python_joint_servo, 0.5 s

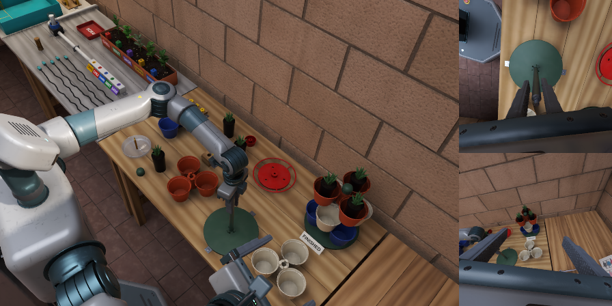R joints 13 87 55 125 104 -96 -133, 408 -472 659, 80 18 -57, 2 -96 -29, 128. L joints 87 9 -96 91 -94 83 -161, 580 -53 188, 0 0 -100, 89 45 0, 27. Torso joints 762. Base. Camera 152 -647 1340, 37 53 -76, 84 -55 2
right.servo_j([0.224, 1.519, 0.962, 2.178, 1.822, -1.675, -2.313])
right.gripper.move(0.128)
left.servo_j([1.511, 0.162, -1.676, 1.586, -1.637, 1.451, -2.818])
left.gripper.move(0.027)
torso.move(0.762)
base.move(0.000, 0.000, 0.000)

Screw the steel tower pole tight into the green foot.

right.servo_j([0.222, 1.512, 0.962, 2.183, 1.818, -1.677, -2.313])
left.servo_j([1.490, 0.158, -1.657, 1.577, -1.656, 1.472, -1.668])
torso.move(0.765)
